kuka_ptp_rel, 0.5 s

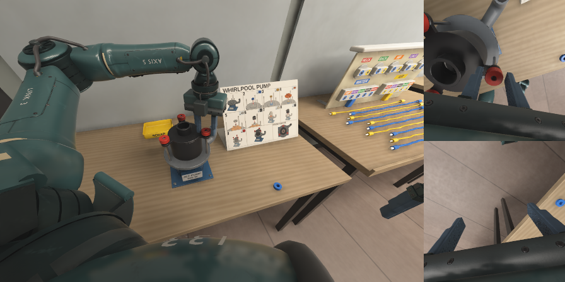R joints -27 133 25 119 -60 66 -138, 383 -279 206, 0 0 -100, 0 100 0, 110. L joints 114 54 -102 111 -74 93 66, 416 231 232, 0 1 -100, 17 -98 -1, 39. Torso joints 329. Base. Head 29 41. Camera 103 40 505, 66 36 -66, 48 -88 0

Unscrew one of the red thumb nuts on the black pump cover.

R: PTP_REL {A1 -0.27, A2 0.00, A3 -0.13, A4 0.11, A5 -0.28, A6 -0.36, A7 0.13}
L: PTP_REL {A1 -3.14, A2 0.49, A3 3.50, A4 0.16, A5 -1.25, A6 1.36, A7 -63.60}
SET_torso({t1 2.4})
